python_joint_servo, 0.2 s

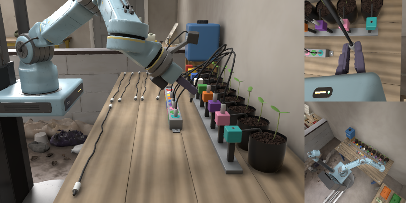R joints 31 59 -41 67 -64 -83 -80, 621 -468 186, 75 14 -64, 18 -98 0, 11. Torso joints 495. Base. Camera 529 -1087 359, 0 95 -31, 100 0 -1
arm.servo_j([0.538, 1.034, -0.722, 1.171, -1.112, -1.451, -1.398])
arm.gripper.move(0.011)
torso.move(0.495)
base.move(0.000, 0.000, 0.000)

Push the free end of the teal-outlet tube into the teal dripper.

arm.servo_j([0.573, 1.109, -0.675, 1.102, -0.961, -1.316, -1.462])
arm.gripper.move(0.000)
